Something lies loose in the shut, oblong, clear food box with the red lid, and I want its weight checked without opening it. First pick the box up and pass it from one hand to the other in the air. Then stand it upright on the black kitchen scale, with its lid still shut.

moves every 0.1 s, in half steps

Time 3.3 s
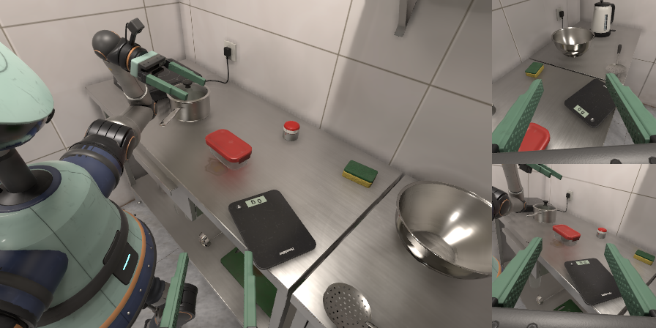C542 R494587295501507600600492500080e462647225 L475572394590528467467495406080e418618448

L500500500500500500491
L513508509503498508500
L532522521503494520500
L545538532505490530500
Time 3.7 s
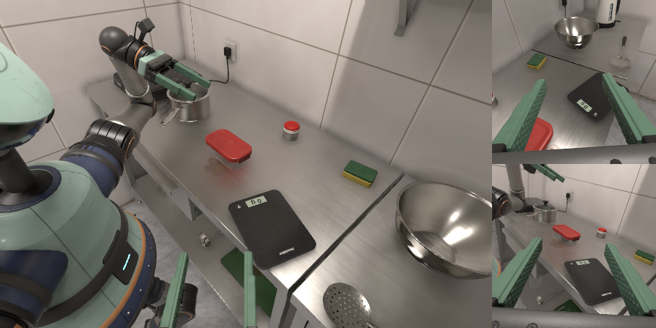C542 R494587295501507600600492499080e462647225 L480576397588538470471493405071e419616448

L545550540508488533500
L541562548508488533500
L534572553507488535500
L527578556507488535500
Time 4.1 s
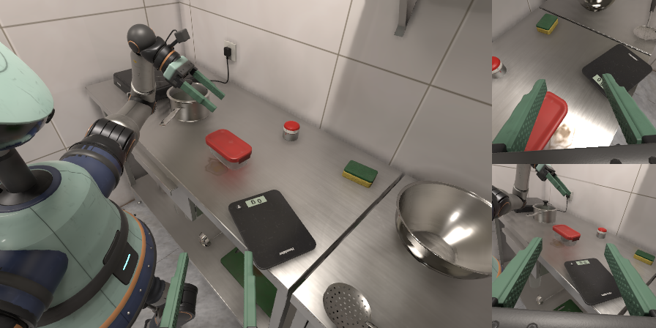C542 R494587295501507600600492500080e462647225 L488590408577561480481492402071e418614449

L520584557508488533500
L516588557510488534500
L514592556509488536500e483498498
L511590553507486535500e482494500
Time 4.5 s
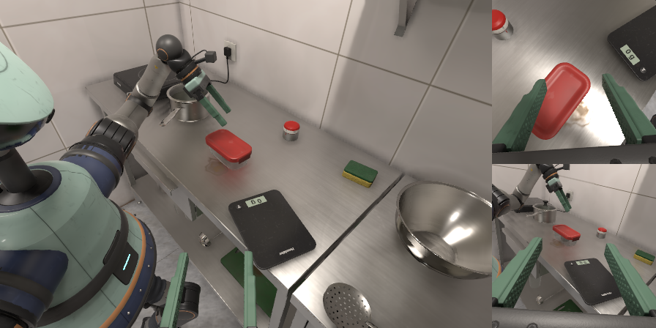C542 R494587295501507600600492500080e462647225 L492609420559580490491494401071e415616448

L510592552507486535500
L508582547508488533500
L507568535508490529500
L503554524506492523500
